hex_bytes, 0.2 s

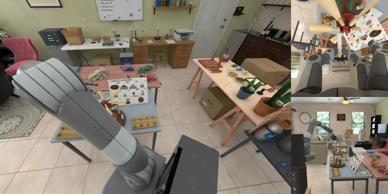R -336 486 511, 61 71 36, -48 -3 87, 7, tips 0 -16 175, 30 94 176, 0 15 177, -30 94 176. Base. Head -61 44. Camera 863, 0 70 71, 100 0 0

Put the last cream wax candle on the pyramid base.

97B91366E7E37F37FFFFF800800800800800800800800800800800800800800800800800
